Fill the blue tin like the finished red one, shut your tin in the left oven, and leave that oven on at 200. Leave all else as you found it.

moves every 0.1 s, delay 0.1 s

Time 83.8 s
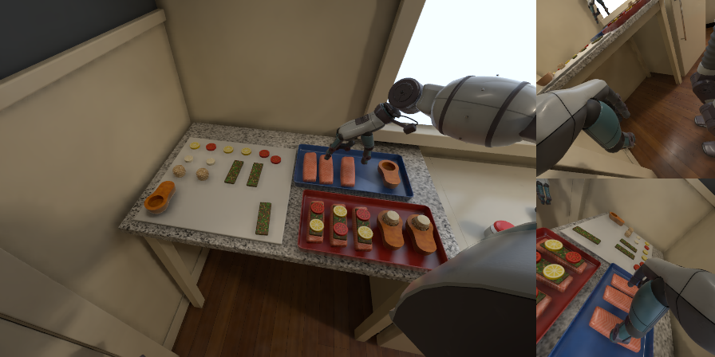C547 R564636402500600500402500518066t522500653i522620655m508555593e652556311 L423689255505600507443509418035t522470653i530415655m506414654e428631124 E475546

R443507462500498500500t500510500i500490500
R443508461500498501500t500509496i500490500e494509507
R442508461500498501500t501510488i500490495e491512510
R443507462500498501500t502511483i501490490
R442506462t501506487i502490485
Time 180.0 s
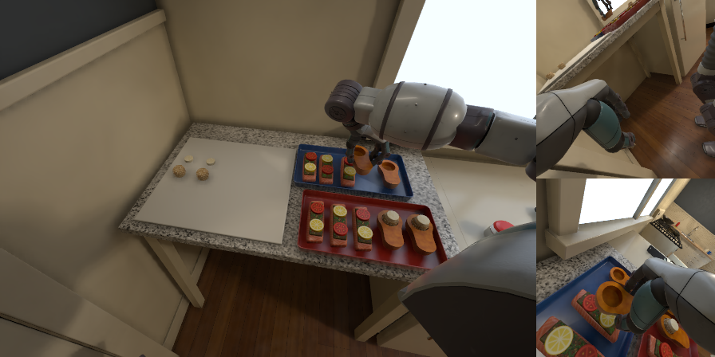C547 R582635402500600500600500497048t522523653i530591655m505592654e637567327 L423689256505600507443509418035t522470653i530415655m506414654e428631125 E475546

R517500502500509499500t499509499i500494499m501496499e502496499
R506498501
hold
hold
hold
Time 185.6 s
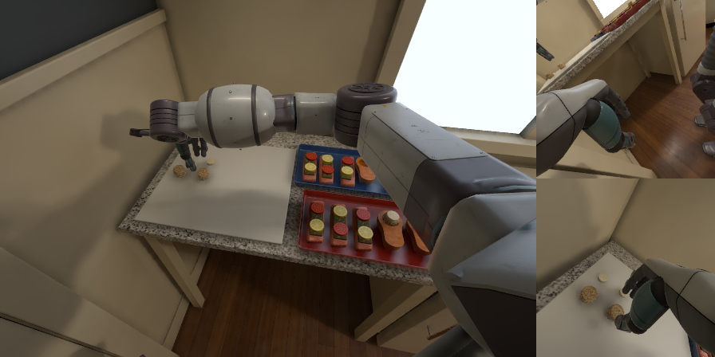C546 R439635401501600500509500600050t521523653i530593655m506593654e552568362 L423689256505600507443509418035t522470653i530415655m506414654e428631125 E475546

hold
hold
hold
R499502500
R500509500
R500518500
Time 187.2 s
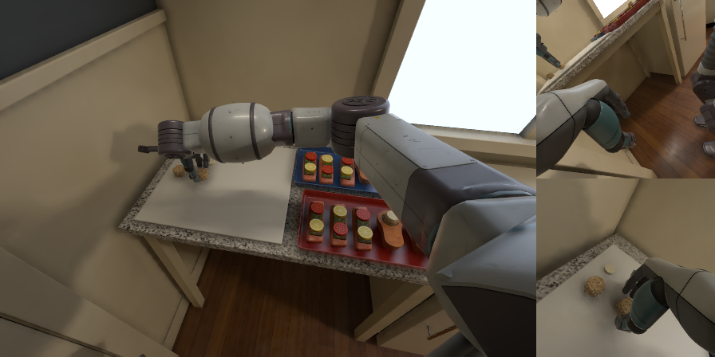C546 R439649401500600500509500600050t521523653i530593655m506593654e550575361 L423689256505600507443509418035t522470653i530415655m506414654e428631125 E475546

Rt500505500i500495500m500496500
Rt500505500i500495500m500496500
Rt500504500i500495500m500496500
Rt500504500i500495500m500496500
Rt500504500i500495500m500496500
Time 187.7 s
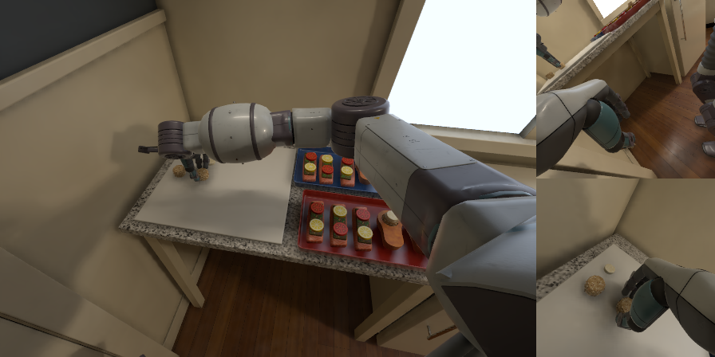C546 R439649401500600500509500600039t521528653i530587655m506588654e550575361 L423689256505600507443509418035t522470653i530415655m506414654e428631125 E475546

Rt500499500i500495500m500501500
Rt500499500i500495500
Ri500495500
Ri500495500
Rt500503499i500499499
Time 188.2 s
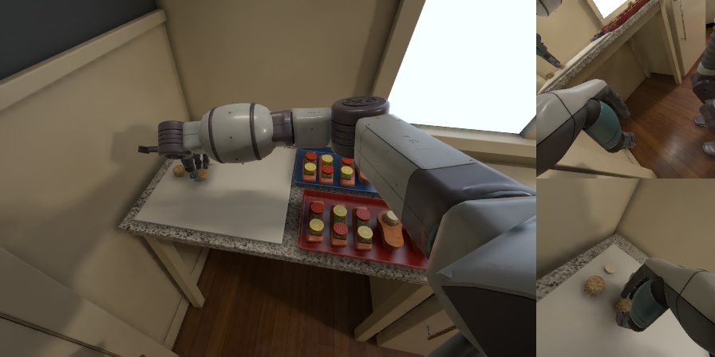C546 R439649401500600500509500600035t521528653i530580655m506588654e550575361 L423689256505600507443509418035t522470653i530415655m506414654e428631125 E475546

Rt500506499i500499499m500499500
hold
Ri500498500
Rt500502500
Rm500499500
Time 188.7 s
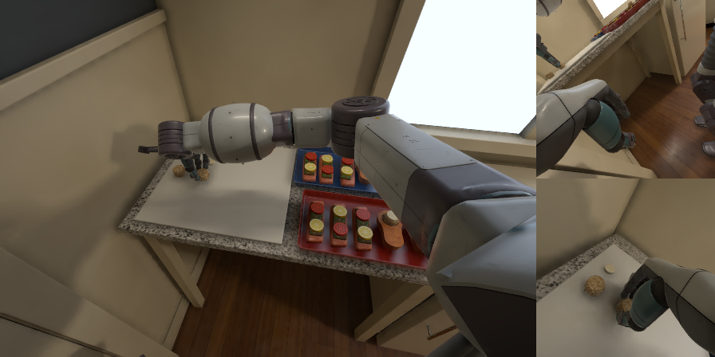C546 R439649401500600500509500600032t521531653i530579654m506588654e550575361 L423689256505600507443509418035t522470653i530415655m506414654e428631125 E475546

Rt501503500m500498500
R500499500i500497500
R500493500
R500486500
R500475500t500504500i500496499m500498500
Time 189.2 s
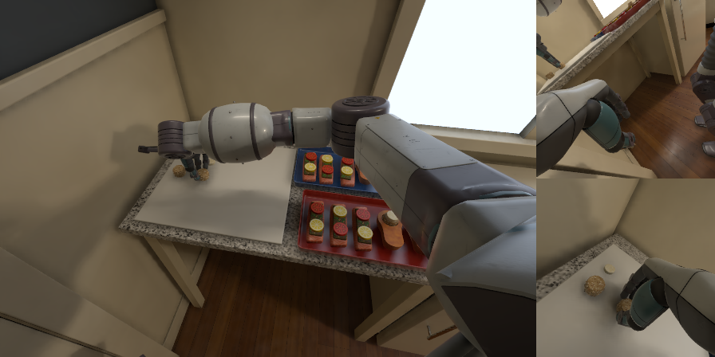C546 R439648401500600500509500600031t522531653i530578655m506586655e551575361 L423689255505600507443509418035t522470653i530415655m506414654e428631124 E475546

R502468500
R513464501e516481505
R528468502e529481504
R544480502500498500500e546486500
R556492503499497500500e557492496
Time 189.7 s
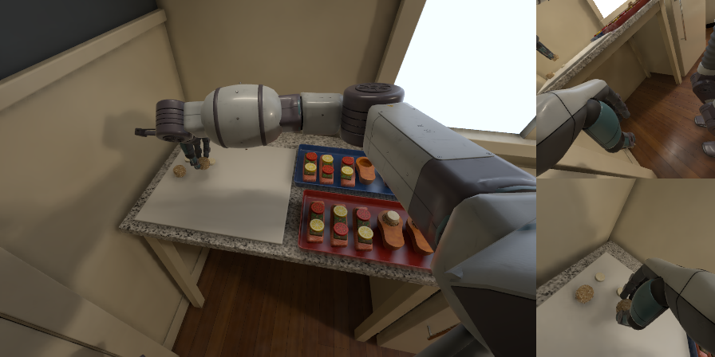C546 R444633401500600501509499600030t522531654i530577655m506586655e557567363 L423689255505600507443509418035t522470653i530415655m506414654e429631124 E475546

R564500504499497500500e565494491
R567503504499497500500e566494488
R567501504500497500500e566492484
R567502504500497500500e565492480
R567501504500497500500e563492476
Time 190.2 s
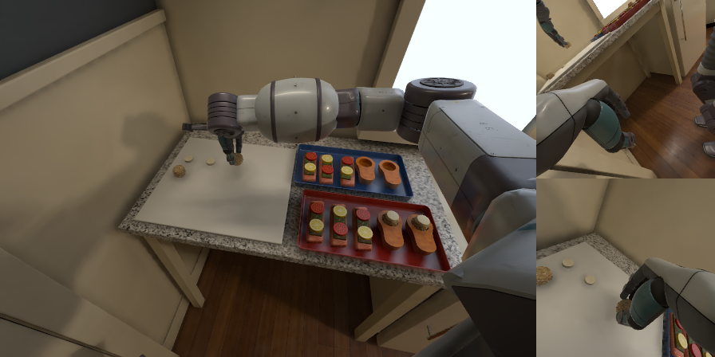C547 R474632403500600500503500600030t522531654i530577655m506585655e588564358 L423689255505600507443509418035t522470653i530415655m506414654e428631124 E475546

R567501504499497500500e561490473
R567502503499497499500e559490470
R567502504499497500500e557489468
R567501504500497500500e554488465
R568502504500497500500e551487463
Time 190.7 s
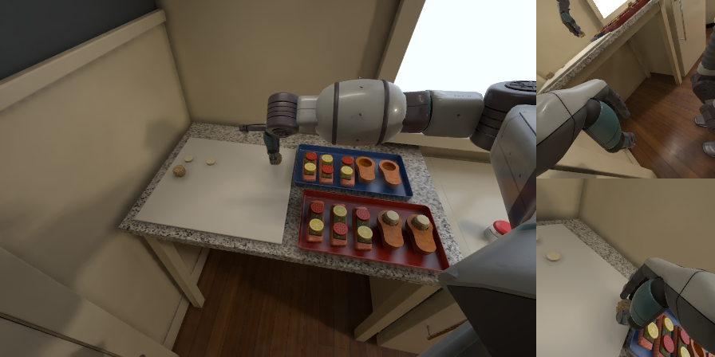C547 R507633405500600500498500600029t521531654i530577655m506585655e618559344 L423689256505600507443509418035t522470653i530415655m506414654e428631124 E475546

R567499504500497500500
R567501503499498500500
R567502503499498500500
R567502504500497500500
R567502504500497500500
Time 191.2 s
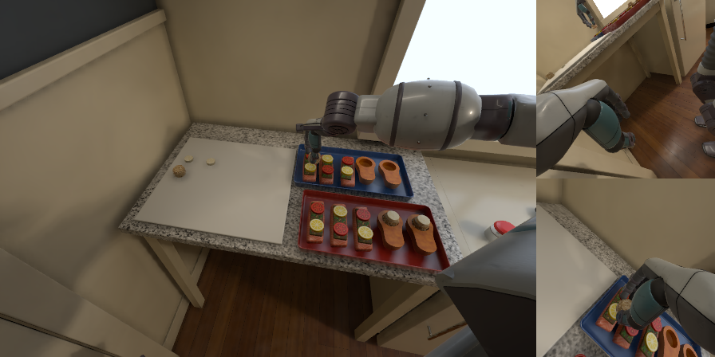C546 R541633407500600500493500600029t521531654i530577655m506585655e642553325 L423689255505600507443509418035t522470653i530415655m506414654e428631124 E475546

R568501503500497500500
R568501503500497500500
R567501504500497500500
R567502504500498500500
R566501504500498500500
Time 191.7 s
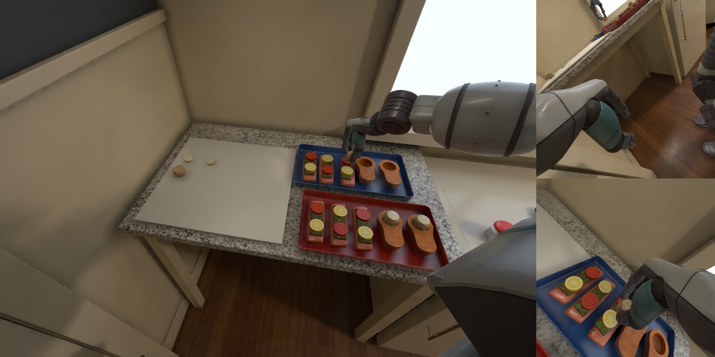C546 R574634409500600500487500599029t521531654i530577655m506585655e657546305 L423689255505600507443509418035t522470653i530415655m506414654e428631124 E475546

R563501503500497500500
R558501503e511492476
R547501502500498500500e508498482
R535500502e505499488
R519500501
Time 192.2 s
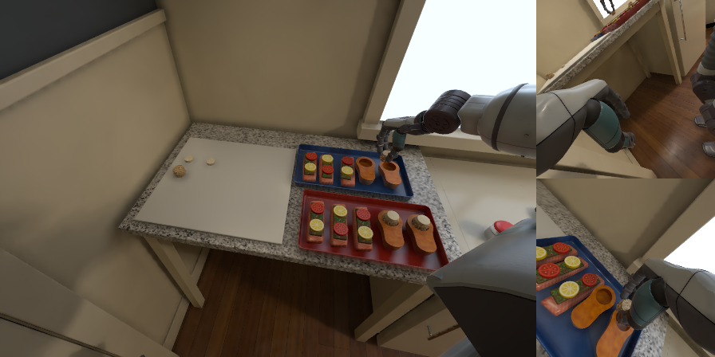C546 R604635411499600500483500599029t521531654i530577655m506585655e663541292 L423689255505600507443509418035t522470653i530415655m506414654e428631125 E475546

Rt500504498m500499499
R499500501500500499500
R499498501
hold
R499505499
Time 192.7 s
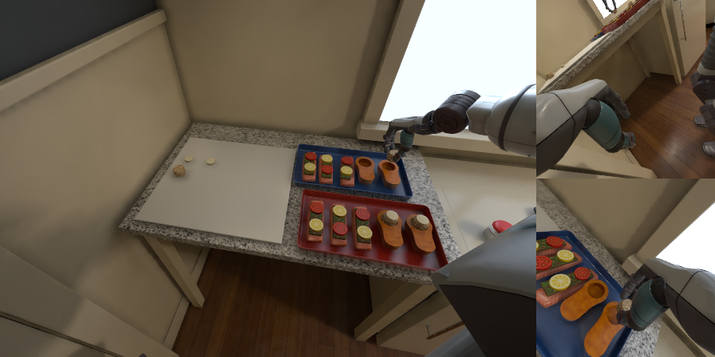C547 R609635412500600500483500599029t521532653i530577655m506585654e664541291 L423689256505600507443509418035t522470653i530415655m506414654e428631125 E475546

R497516497
R495522496
R496521497
R498516498t500502500i500499500
R500515499t500499500i500499500m500499500
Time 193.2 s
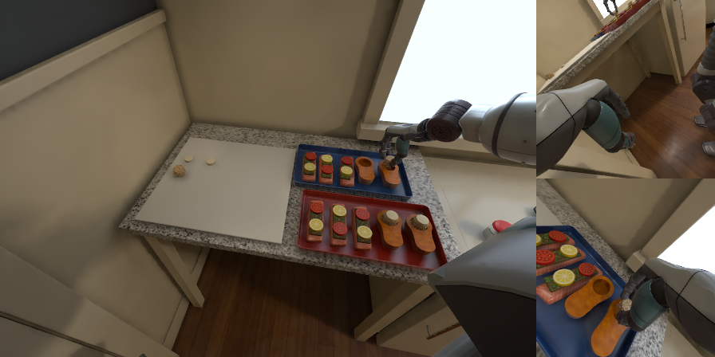C547 R607642411500600500483500599029t521532653i530577655m506585654e663542293 L423689256505600507443509418035t522470653i530415655m506414654e428631125 E475546

R500510500i500501500m500501500
R500505500t500499500
Ri500502500m500502500
Rt500499500i500502500m500502500
Rt500495500i500505500m500505500
